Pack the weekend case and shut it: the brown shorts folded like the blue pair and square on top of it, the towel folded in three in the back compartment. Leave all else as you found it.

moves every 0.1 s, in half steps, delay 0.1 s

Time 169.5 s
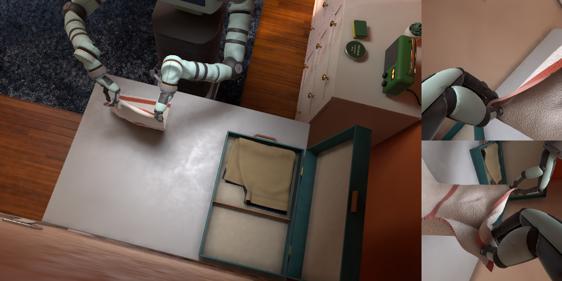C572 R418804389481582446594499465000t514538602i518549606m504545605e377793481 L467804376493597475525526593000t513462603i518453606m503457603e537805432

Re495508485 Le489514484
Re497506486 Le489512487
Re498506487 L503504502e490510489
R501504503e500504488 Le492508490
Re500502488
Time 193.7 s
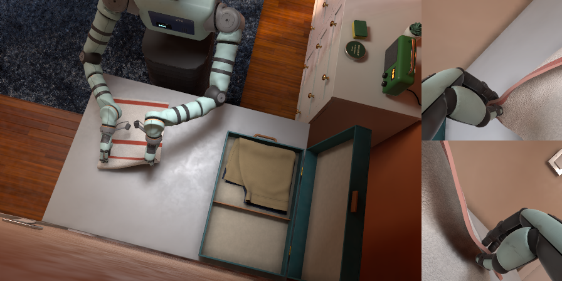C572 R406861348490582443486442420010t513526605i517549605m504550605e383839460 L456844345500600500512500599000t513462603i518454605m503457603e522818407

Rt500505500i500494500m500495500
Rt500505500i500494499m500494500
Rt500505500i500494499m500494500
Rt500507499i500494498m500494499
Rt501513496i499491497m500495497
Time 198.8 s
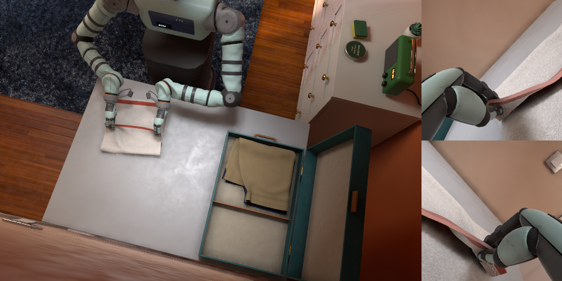C572 R409861386494588453489453412000t513531605i518543606m503540606e370842487 L460861380495590456511544589000t513462603i518453606m503457603e539825410

Rt502518492i499494497m501502498 Lt501492495i499508496m500496500
Rt500494499i500513501m500515500 Lt500514501i500490499m500487501
Rt500483499i500522500m500525501 Lt499525502i499484500m500483502
Rt501480500i500524499m501522500 Lt500527502i499480500m500479502
Rt500484500i500516498 Lt500518501i500487500m500487501
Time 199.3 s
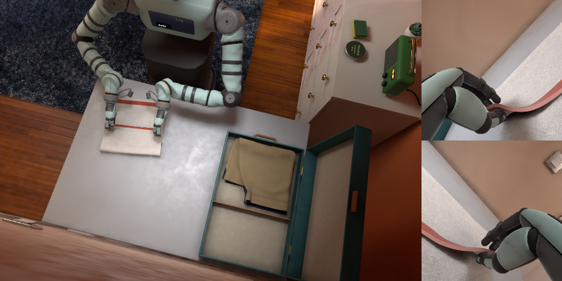C572 R409861386494588453489453412021t512523605i518555606m502558606e370842487 L460861380495590456511544589021t513476604i518443605m503444605e539825410

Rt500494500i500506499m501505499 Lt500507500i500495500
Rm500501500 Lt500501500m500499500
Lt500499500
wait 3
R503500511 L504502509
R504500521 L505500519500498500500
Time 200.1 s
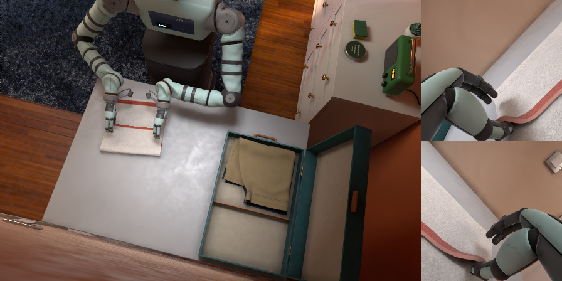C572 R409861386494588453489453412041t513513605i518566605m503566605e370842487 L460861380495590456511544589040t513487604i518434606m503434605e539825410

R506500529500498500500 L505500526
R506500532 L506500529
R507498535 L506500532501498498500e499514509
R506498536503498499500 L507498535503498499500e498516511
R504498533510498499500 L506496532510498499500e499516513
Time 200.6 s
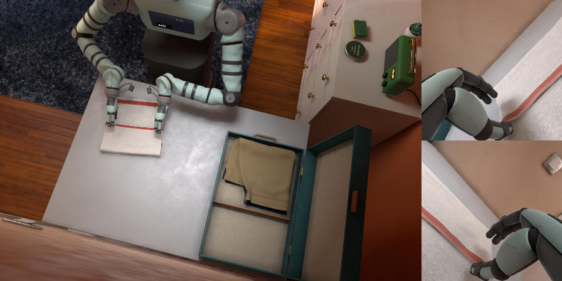C572 R410860393495588453490453412041t513513605i518566605m503566605e369843493 L461860387495590457510544589040t513487604i518434606m503434605e539830413

R501496529514500499500 L505496531514498499500e499516513
R499494525517500499500 L503494530515500498500
R498494522518500497500 L504494528515500498500
R498492522518500497500 L504494528515500498500
R497494524519500500500e486484484 L504496528515500498500
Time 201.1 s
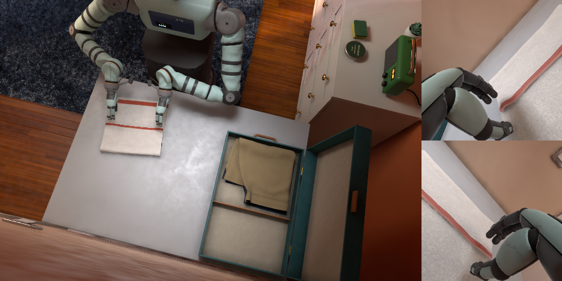C572 R410859401497594465490465407040t513513605i518566605m503566605e366841494 L462858396497595468510532594040t513487604i518434606m503434605e539835417

R499496525519500500500e486484484 L505498531517500499500
R498498527517500499500 L505500531517500499500
R497504531517500499500 L502506532515500498500
R497510536518500497500 L503512534514498499500e485526528
R499512537517500499500 L501514536514498499500
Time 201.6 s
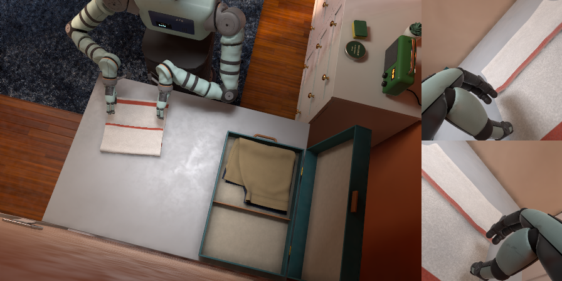C572 R409858409498598482490482402040t513513605i518566605m503566605e363838494 L463858405499599484510516598040t513487604i518434606m503434605e537842424

R499514537517500499500 L501514536515500498500
R498514534515500498500 L502514532513500498500
R497514531514500499500 L502512527510500499500
R498512527512500500500 L502512524510500499500
R499510521507500500500 L503510518507500500500
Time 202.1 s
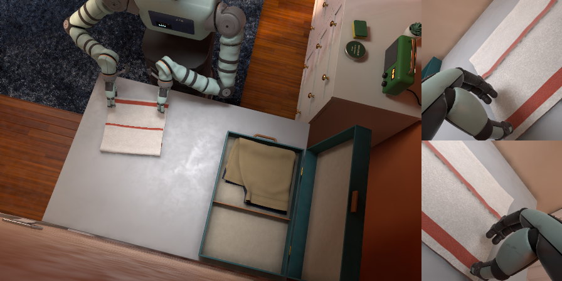C572 R408861419500600497490497401040t513513605i518566605m503566605e361836497 L463861414500600497510503599040t513487604i518434606m503434605e534849433

R500506512 L503506511
hold
hold
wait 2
L502504501
L502506501e493500500
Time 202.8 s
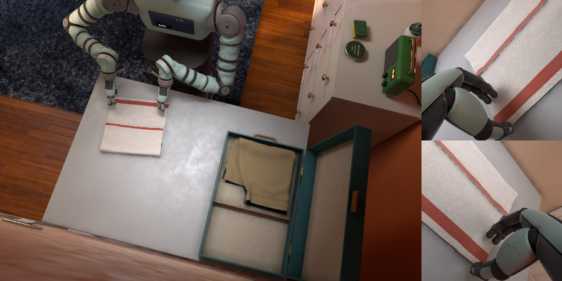C572 R408862422500600500490500401040t513513605i518566605m503566605e361835499 L463862417500600500510500600040t513487604i518434606m503434605e534851436

Le493500500
hold
L500502500500500500500
hold
R503504502 L502504501
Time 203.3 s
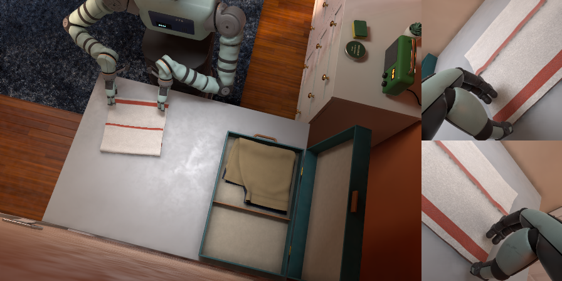C572 R408862422500600500490500401040t513513605i518566605m503566605e361835499 L463862417500600500510500600040t513487604i518434606m503434605e534851435

R506510501 L500512500
R507516500500498500500 L498520499
R507520500 L498522499
R507522500 L498520499502498501500
R506516501 L499516502
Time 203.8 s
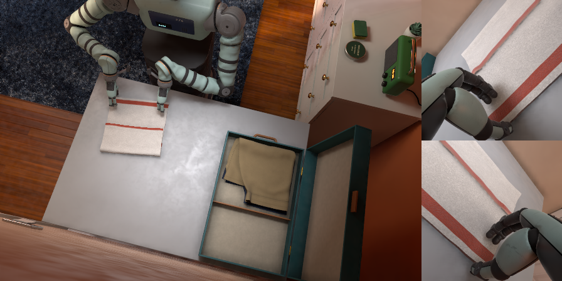C572 R409865422500600500491500400040t513513605i518566605m503566605e362837499 L462865417500600500510500600040t513487604i518434606m503434605e535849433

R503508502 L499512502500500500500
hold
L502508501
Rm501499500 Li501500500
Ri500500501
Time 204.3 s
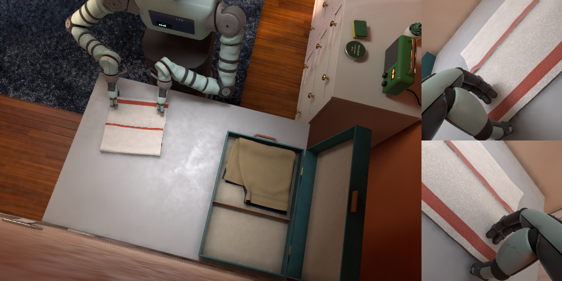C572 R410866422500600500491500400040t513513605i518566605m503566605e363837500 L462866417500600499509501600040t513487604i517434605m503435605e535849433

R502506501
Lm501499501
hold
Ri500501500m500500501 L500506500
Lm500499501
hold
Rt500501500i500499500 Lt500498500i500502500m500501500
Rt500506499i500496499m500498499 Lt500492499i500505499m500502499
Rt500502500i500499500m500498500 L501508503t501483497i500510498m500505499
R501504503t500506499i500496499m500498500 Lt501479495i500514497m500507498
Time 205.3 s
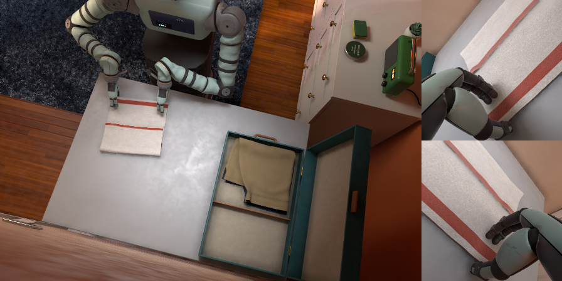C572 R410866421500600499491499400038t513514605i518564605m504565605e363837500 L462866416500600500509500600037t513485604i518436605m504436605e535849433

R501504503t500501500i500498500 Lt502481495i499514498m500508499
Rt500505499i500497500 Lt501489497m500507499
Rt501514497i500491498m500496499 L502506501t500499501i500503500m500504501
Rt502523493i500485496m500492498 Lt499504502i500501500
Rt501517496i500488498m500493499 Lt499505503i500500501
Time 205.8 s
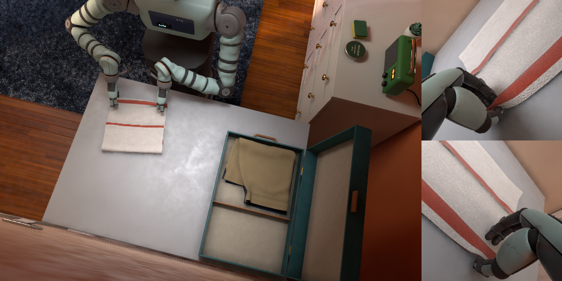C572 R410866421500600500491500400028t513521604i518560605m504563605e362837500 L462867417500600500509500600006t514466600i517448603m504445603e535849433

R502506501t500505499i500495500 L502508501t499505502i500499501m500500501
Rt499497502i500500501m500499501 Lt499505501i500498501
Rt499495502 Lt500503501
R502506501t499495502i500501501m500500501 Lt500503501m500500501
R502508501t499495502
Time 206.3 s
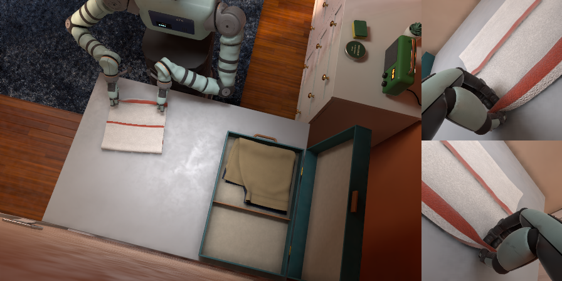C572 R410867421500600500491500400010t513531602i518552604m504556604e363837500 L462867416500600500509500600013t513473603i517449604m504446604e535849433

Ri500502501
R501506503t500497501 Lt500501500i501497501
Lt500501500m500499501
Rt500497500i500503501m500501501 Lt500502500i500496501m500498501
Rt500495501i500506501m500503501 Lt500504500i500494501m500496501
Rt500493501i500507501m500504501 L502506501t500506500i500492501m500494501
Ri500508501 Li500492502
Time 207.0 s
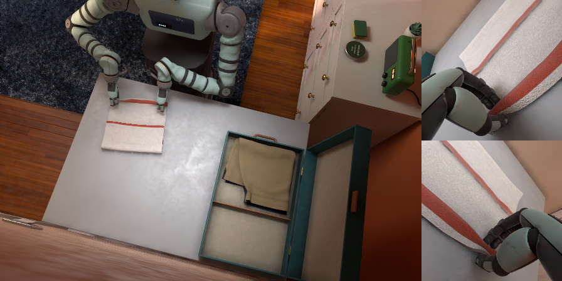C572 R410866422500600500491500400019t513523604i518553604m504557604e363837500 L462866417500600500509500600018t513477604i517447604m504445604e535849433

Ri500507501m500504501 Li500492502m500494502
Ri500507501 L503508499
Rm500504502 Li501493501m499495502
Rt500502500i500502501m500501502 Lt500498501i500497501m499499502
Rt500504500m500502501 Lt500493499i500503499m500501500
Rt501509498i500498500m499500500 L501510498t501485497i500509498m500504499
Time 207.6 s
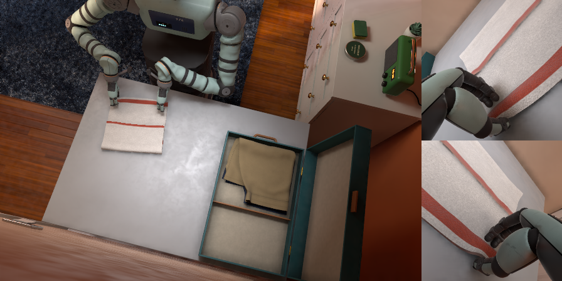C572 R410866422500600500491500400026t513520605i517558605m504558605e363837500 L462866417500600500509500600026t513480604i518442605m503442605e535849433

Rt501513497i500494499m500498500 Lt502480494i500513496m500506498
R502506501t501513496i500493498m500497499 Li500512497
Rt501516495i500489497m500495499 L502506504t501486495i499511497m500506499
Rt502517493i500488496m500494498 Lt501487495i499511497
R501504503t502519491i500486495m500493498 L501506503t501486494i499512496m500505499
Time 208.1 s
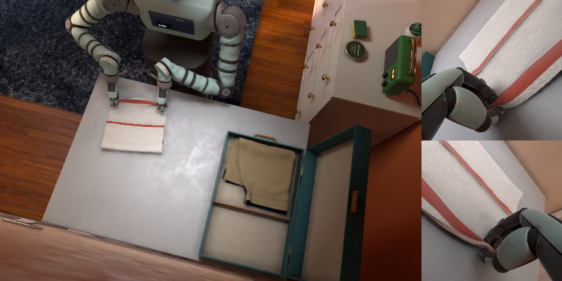C572 R410867421500600500491500400005t514535601i517551603m503554603e363837500 L462867416500600500509500600003t514465601i517451603m503449603e535849433

Rt502516492i499488496 L502508501t501489496i500511497m500504500
Rt501514494i499489497m500495499 Lt500493498i500508498m500502501
R502506501t500510496i499491498m500496500 Lt500497499i500505499m500500501
Rt500506498i500494498m500497500 Lt499499500i500504500
Rt500503499i500496499m500498500 L501508503t499500501i500503500m500499501
R502508501t500501500i500498499m500499500 Lt499501501i500502500
Ri500497500 L502508501t499501501i500501500
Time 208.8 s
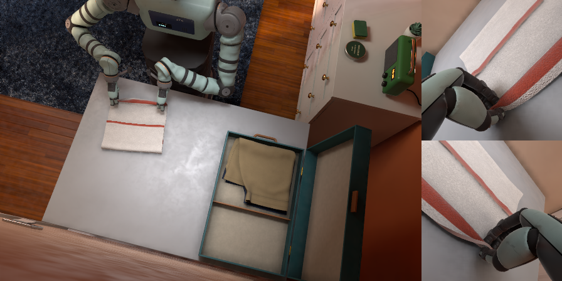C572 R410867422500600500491500400004t514534602i518551604m503552604e363837500 L462866416500600500509500600004t513468603i517451605m503451604e535849433

Rt500506498i500495499m500498500 Lt499502500i501500500m500499501
Rt501511496i500493498m500497499 Lt499502501i500499500
Rt502520491i499487495m501494498 Lt499502501
Rt503524488i499484493m501492497 L501506503t500499501i500501501m500500502
R501506503 Lt501494498i500502499m500500501
Rt503524487i500483493m500492497 L502508501t502482493i500510496m500505498
Lt503474488i499516493m500508496
Rm500491497 Lt503475488i499516493m500508496
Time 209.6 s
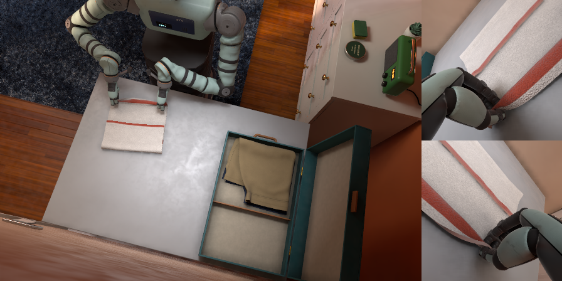C572 R410867422500600500491500400002t514535602i518550604m504551604e363837500 L462866416500600500509500600003t513468604i518452604m503452604e535849433

R502508501 Lt503473486i499518492m501508497
Rt502525487 Lt504472485i501519491
hold
R502506501m500490496 Lm500508496
Rt502525486i494484493 L502508501
hold
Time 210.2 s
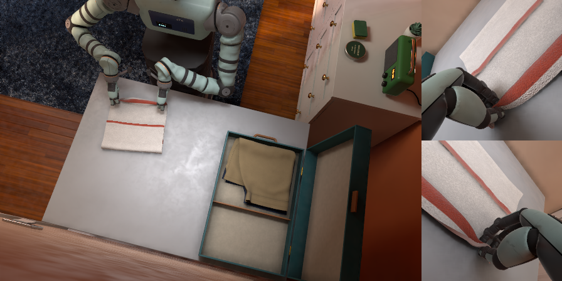C572 R410866422500600500491500400002t515535603i523548604m504550604e363837500 L462866416500600500509500600000t513466604i517453604m504454604e535849433

Rt502526486
Ri492488494 L502508501
Rm500490496
Ri494487494
R499508502i498484492
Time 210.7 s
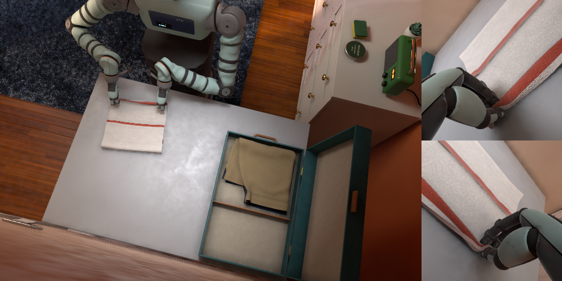C572 R410866422500600500491500400000t510536602i519547604m504550604e363838499 L462866417500600500509500600000t513466604i517453604m503454604e535849433

hold
hold
Ri500483492
hold
R497504501499500502500 L502506501500500500500
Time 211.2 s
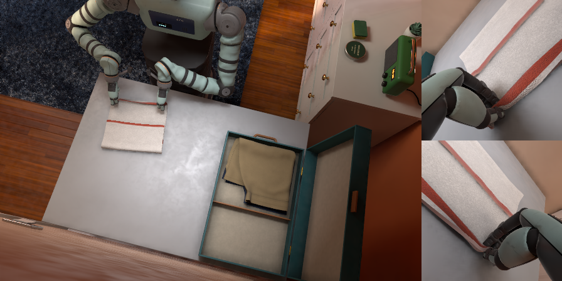C572 R410867422500600500491500400000t508537602i516547604m503549604e363838500 L462866417500600500509500600000t513466604i517453604m503454604e535849433

R500500500496500500500 L503502499497500501500
R500496500493500500500 L503496499492500502500
R498490499489500503500 L503490499487500502500
R499486497486500503500 L503488499487500502500
R499484497485500502500 L503486499486500501500
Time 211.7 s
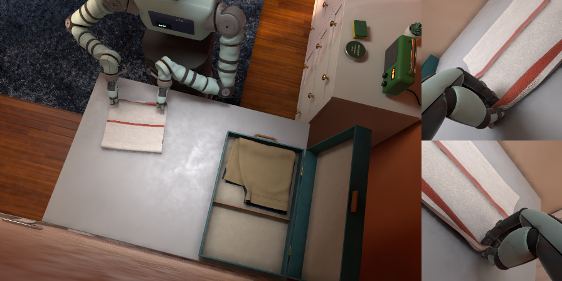C572 R409865421499600495491495401000t510536602i519547604m504549604e363837501 L462865416499600494509506599000t513466604i517453604m503454604e535849433

R499484497486500501500 L502486497486500501500
R499484497486502501500 L501486494485500502500
R500484493487502502500 L502484492487500502500
R500482488490500501500m500490496 L502482489490500501500e493504508
R499482486495500501500 L501482487
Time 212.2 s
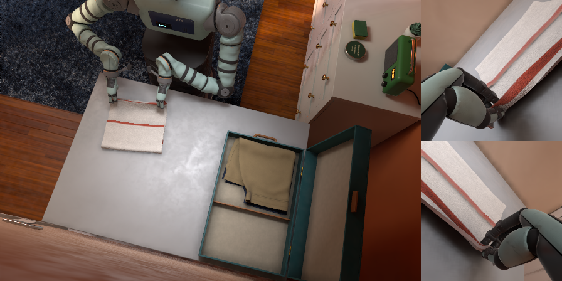C572 R409860419498598481490481402000t510536602i519547604m504549604e363838504 L462860414498598481509519598000t513466604i517453605m503454604e534849432

R498480485496500502500 L500480484497500501500i499520491
R499480483497500501500t506525486 L500480481497500501500
R498480480497500501500 L500480481497500501500
R498482480 L501482479t503471484m501508496
R499484478 L500484477m501508496
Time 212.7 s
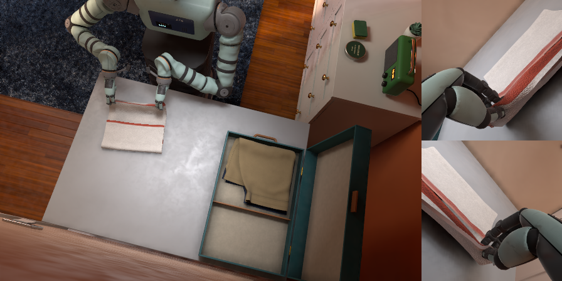C572 R408854414497597478490478403000t510536602i519547604m503549605e362837499 L461854409498598478509522597000t514466604i519453605m503454604e532848432

R498486476504500500500 L499486474503500499500
R498488473510500499500 L499490474510500499500i497520490e492486483
R499492471511500497500 L501494472512500500500e493484481
R499494471510500499500 L500494469510500499500
R497494470512500500500 L500494469511500497500
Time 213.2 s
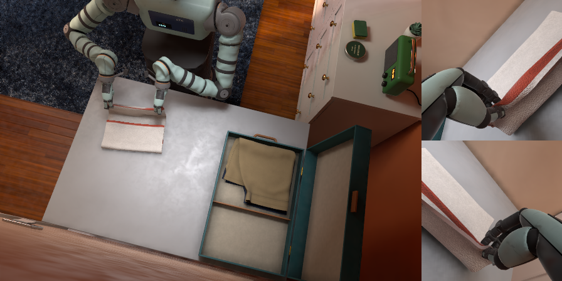C572 R408850407498599483490483402000t510536602i519547604m503549605e363836489 L461850402498599484509517598000t514466604i518453605m504455604e531845427

R497494470513500498500 L500496469512500500500
R499498471513500498500 L500498469512500500500e499474471
R499500471513500498500 L500500469513500498500m500508496e498472468
R497504470513500498500 L500504469514500499500
R497508470514500499500t507526486 L500508469514500499500
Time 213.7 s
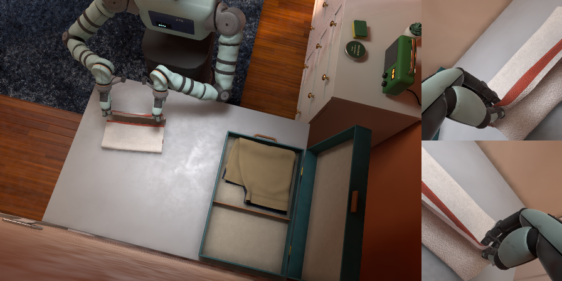C572 R407849399500600495490495401000t510536602i519547604m503549604e364833477 L460849394500600495509505599000t513466604i518453605m504455604e530840422

R497508470514500499500 L500510469514500499500m501508496
R497508470514500499500 L500510469514500499500
R497510470514500499500 L500510469514500499500
R499512471514500499500m501490496 L500512469514500499500
R499512471514500499500 L500512469514500499500
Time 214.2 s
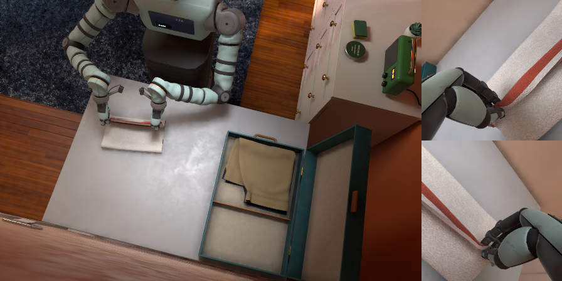C572 R406851390501600510490510401000t510536603i519547604m503549605e367830466 L459851386501600510509490599000t513466604i518454605m504455604e529835418

R498514473513500498500 L501514472514500499500
R498516473513500498500i497483492m501490495 L501516472513500498500
R497518475513500498500 L499518474513500498500
R497520475512500500500i497483492 L501520475512500500500
R498520476512500500500t506527485 L501520475512500500500
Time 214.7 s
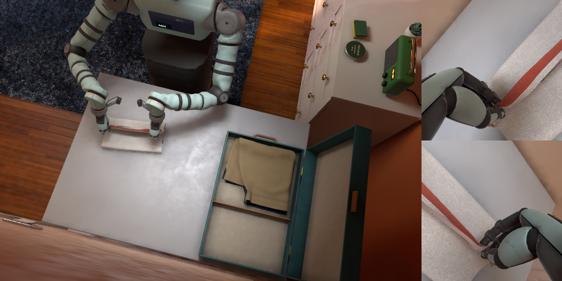C572 R405854383502597523490523403000t511536603i520546604m503548605e371827457 L458854378503597523509476597000t513466604i518454605m504455604e526832415

R498518480510500499500 L502518478512500500500
R497516482510500499500 L500516481510500499500
R498514485507500500500 L500514484507500500500
R500512488504500500500 L503512488505500499500
R501508494 L502508492
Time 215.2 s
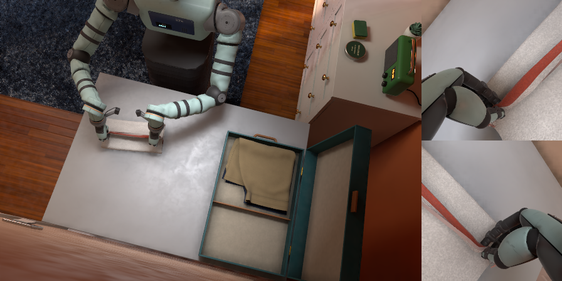C572 R405858377503594533491533406000t510536603i519546604m502548604e376825451 L458858372503594533509467594000t513466604i518454605m504455604e524829413

hold
R499502502
hold
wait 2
Rt505519491i498489495m501495498 Lt502479490i499513494m500503498
Rt503497499i499505500m501508500 Lt500500498i500496499m499490501
